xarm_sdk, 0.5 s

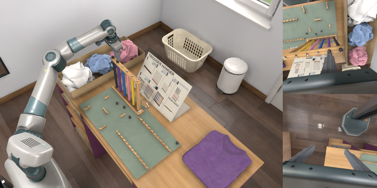R 328 -507 312, 0 0 -100, 0 100 0, 128. L 751 453 357, 19 0 -98, 0 100 0, 0. Base. Camera 143 -553 1442, 39 49 -78, 79 -62 0
right.set_servo_cartesian([328.3, -506.9, 312.2, 179.8, 0.1, 180.0])
right.set_gripper_position(850)
left.set_servo_cartesian([751.5, 453.2, 356.9, 179.8, 10.8, 179.7])
left.set_gripper_position(0)
base.move(0.0, 0.0, 0.0)

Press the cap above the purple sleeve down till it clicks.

right.set_servo_cartesian([332.7, -505.4, 311.9, 179.9, -0.1, 180.0])
left.set_servo_cartesian([756.1, 452.8, 358.5, 180.1, 9.9, 179.8])
base.move(0.0, -0.2, -0.1)
